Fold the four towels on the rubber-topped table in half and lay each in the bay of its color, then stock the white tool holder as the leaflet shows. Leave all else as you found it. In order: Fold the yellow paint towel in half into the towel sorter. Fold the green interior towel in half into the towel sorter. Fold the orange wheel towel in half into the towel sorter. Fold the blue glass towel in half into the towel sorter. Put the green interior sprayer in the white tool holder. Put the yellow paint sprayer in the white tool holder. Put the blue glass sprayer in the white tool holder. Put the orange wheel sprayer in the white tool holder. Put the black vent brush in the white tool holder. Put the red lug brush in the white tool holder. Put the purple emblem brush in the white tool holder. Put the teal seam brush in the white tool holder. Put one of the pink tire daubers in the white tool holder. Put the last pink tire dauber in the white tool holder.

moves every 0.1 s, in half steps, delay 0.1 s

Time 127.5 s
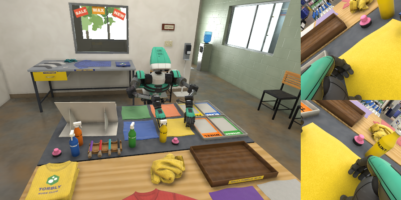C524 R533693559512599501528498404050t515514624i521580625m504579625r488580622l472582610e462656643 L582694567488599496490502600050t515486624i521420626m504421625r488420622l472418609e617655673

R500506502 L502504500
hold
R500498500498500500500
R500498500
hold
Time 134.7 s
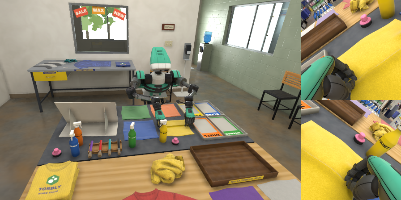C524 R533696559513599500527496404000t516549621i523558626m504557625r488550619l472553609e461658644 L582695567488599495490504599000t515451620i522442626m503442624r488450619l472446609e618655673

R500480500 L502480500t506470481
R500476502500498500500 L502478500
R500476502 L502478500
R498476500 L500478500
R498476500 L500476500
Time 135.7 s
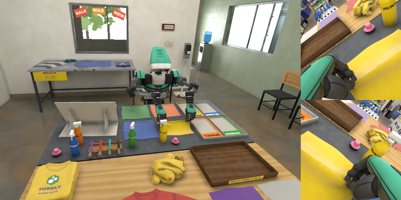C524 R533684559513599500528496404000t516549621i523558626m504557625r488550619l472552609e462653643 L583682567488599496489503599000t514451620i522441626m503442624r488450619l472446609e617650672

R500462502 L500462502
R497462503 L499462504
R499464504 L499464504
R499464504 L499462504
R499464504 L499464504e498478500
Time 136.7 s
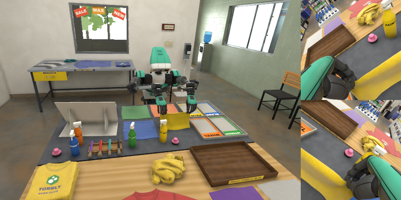C524 R533665561513599500528496404000t516549621i523558626m504557625r488550619l472553609e463644642 L582664569488599496489503599000t514451620i522441626m503442624r488450619l472446609e616641672

R496474516 L496474518
R496476518 L495474519
R493478519 L495476519
R494480517 L495482519
R496484516 L496484518
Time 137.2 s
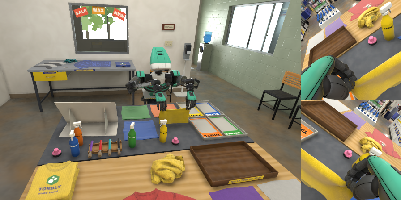C524 R532659565513599500528496404000t516549621i523558626m504557625r488550619l472552609e461642643 L581657573488599496489503599000t514451620i522441626m503442624r488450619l472446609e618639673

R497488512 L499488514
R498492508 L500492508
R499496506 L499496504
hold
hold
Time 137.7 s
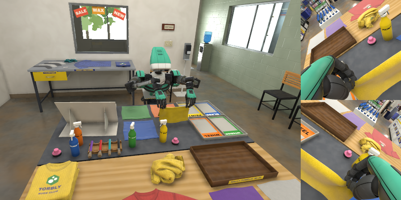C524 R531656568513599500528496404000t516549621i523558626m504557625r488550619l472552609e459642643 L581655576488599496489503599000t514451620i522441626m503442624r488450619l472446609e620638674

hold
R500498500
hold
hold
hold
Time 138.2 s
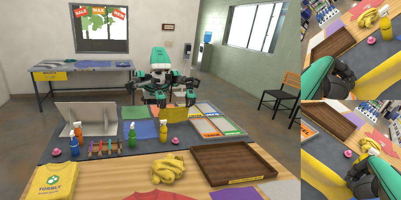C524 R531656568513599500528497404000t516549621i523558626m504557625r488550619l472552609e459642643 L581655576488599496489503599000t514451620i522441626m503442624r488450619l472446609e620638674

hold
hold
hold
hold
hold
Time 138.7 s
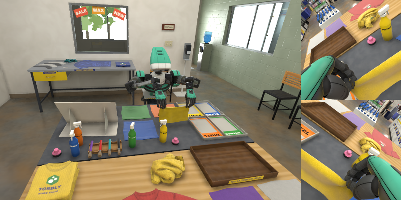C524 R531656568513599500528497404000t516549621i523558626m504557625r488550619l472552609e459642643 L581655576488599496489503599000t514451620i522441626m503442624r488450619l472446609e620638674

hold
hold
hold
hold
hold
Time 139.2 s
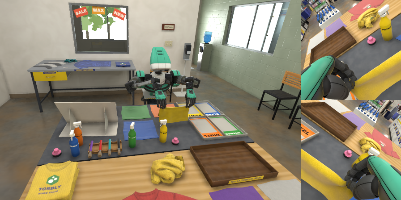C524 R531656568513599500528497404000t516549621i523558626m504557625r488550619l472552609e459642643 L581655576488599496489503599000t514451620i522441626m503442624r488450619l472446609e620638674

hold
hold
hold
hold
R496498501 L495498505
R493498502500498500500 L492498508500498500500
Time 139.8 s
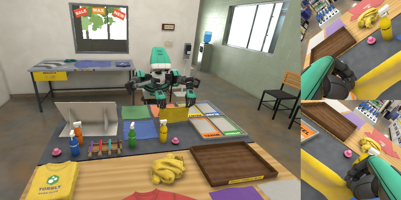C524 R531656568513599500528497404000t516549621i523558626m504557625r488550619l472552609e459642643 L581655577488599496489503599000t514451620i522441626m503442624r488450619l472446609e620638674

R486498505500494500500 L486498515500494500500
R482496506500490500500 L478498522500490500500
R478494507500488500500 L471496528500488500500
R471494508500486500500 L465494533500486498500
R469496511500484500500e470500507 L460494538500484498500e503488503
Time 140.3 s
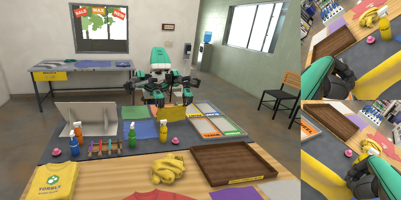C524 R527655569512599501535496406000t516549621i523558626m504557625r488550619l472552609e455642644 L575654582489599495481503598000t514451620i522441626m503442624r488450619l472446609e621638675

R464496512500482500500 L455494541500482500500e500486502
R462494512500482500500 L452494546500482500500
R462492512500480500500 L448494547500480500500
R462492513502478500500 L445494549502478500500
R462494513502478500500 L441492548502480500500
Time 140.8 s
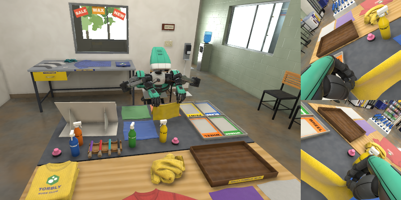C524 R517654573512599503551496414000t516550620i523558626m504557625r488550619l472552609e447643647 L563653594490599492464504593000t514451620i522441626m503441625r488450619l472446609e620636675

R459494515500478500500 L439492547500480498500
R461494515500478500500 L441494550500478498500e465482483
R463492516500478500500 L441494548502478500500e464472487
R465492516502480500500 L442494546502480500500e461458491
R470492515502480500500 L445494542500482500500e464448497
